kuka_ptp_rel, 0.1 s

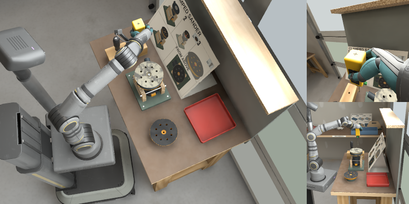R joints -8 -10 21 85 35 53 27, 365 332 347, -18 74 -65, 97 23 0, 36, tips 12 14 105, 17 62 105, 3 62 105. Torso joints 407. Base. Camera 290 -395 1586, 6 32 -95, 99 -16 1

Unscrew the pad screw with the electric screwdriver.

PTP_REL {A1 0.89, A2 -0.72, A3 -2.78, A4 -0.31, A5 1.67, A6 2.65, A7 -2.25}
GRIP(21.2)
